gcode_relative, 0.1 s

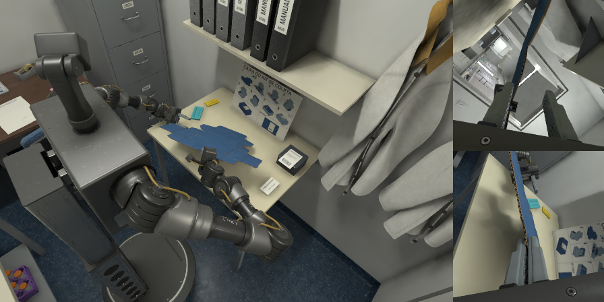R 424 -12 245, 42 80 -43, 49 20 85, 3. L 532 277 128, 25 -96 12, 56 25 79, 40. Base. Camera -15 -596 1138, 45 45 -77, 75 -65 5

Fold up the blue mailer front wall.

T1 G91 G1 X3.7 Y-0.6 Z11.0 A-0.7 B1.3 C0.3 S0.0
T2 G91 G1 X0.3 Y0.0 Z-1.0
